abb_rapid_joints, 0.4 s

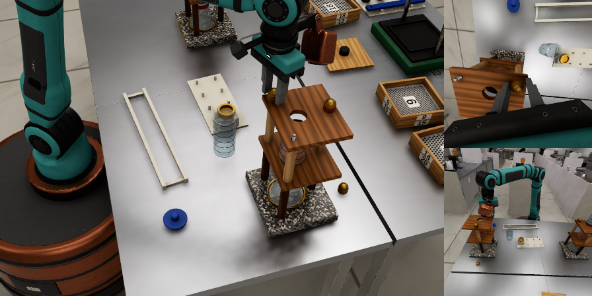R joints 60 8 82 0 89 -58, 401 -591 316, 0 0 -100, 3 100 -1, 33. Base. Camera -143 -1150 1008, 39 54 -75, 81 -59 0
MoveAbsJ [60.0,8.2,82.3,-0.3,89.2,-58.5], vmax, fine, tool0;
g_MoveTo 33.0;
Set_base [0.0,0.0,0.0];

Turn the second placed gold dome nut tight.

MoveAbsJ [60.0,8.2,82.3,-0.1,88.9,-119.7], vmax, fine, tool0;
Set_base [0.0,-0.1,0.0];
